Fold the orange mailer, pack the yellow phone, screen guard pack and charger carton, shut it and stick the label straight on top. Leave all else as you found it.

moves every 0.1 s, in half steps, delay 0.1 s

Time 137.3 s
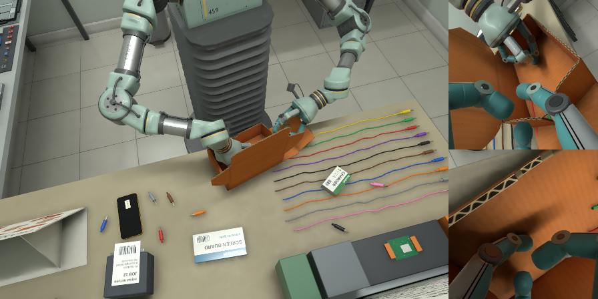C561 R497735371528596509582481446012t500504644i516509608m483509608e414665383 L530712389417533455462526589010t500500646i517490608m484491608e605685480

L462506482531486522500
L454512478525490514500
L457518479520494498500
L465522481520496482500
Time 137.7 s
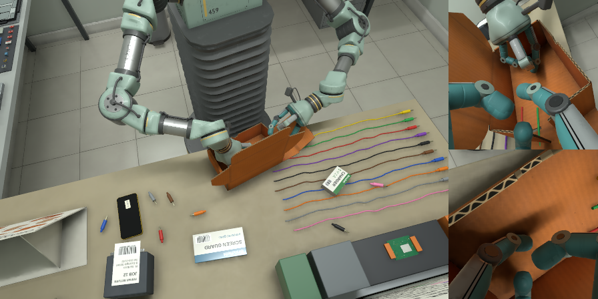C561 R497735371528596509582481446011t500504644i516509608m483509608e414665383 L525713386416531455453502588010t500500646i517490608m484491608e602686475

Rt500463513 L476518488522498467500
L486516494523500458500
Rt500462513 L493516496526500453500
L498518499526500451500m499499501
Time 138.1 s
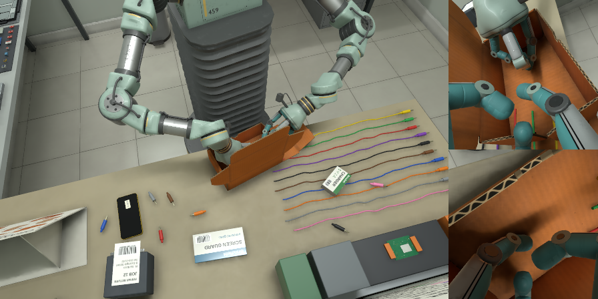C561 R497735371528596509582481446011t500503643i516509608m483509608e414665383 L521716384421545458453500588009t500500646i517490608m484491608e604678468

L500520500528500451500e495408418
Rt500462514 L502518499528500451500e485416419
L502516501529498450500
Rt500461514 L502512501527498449500
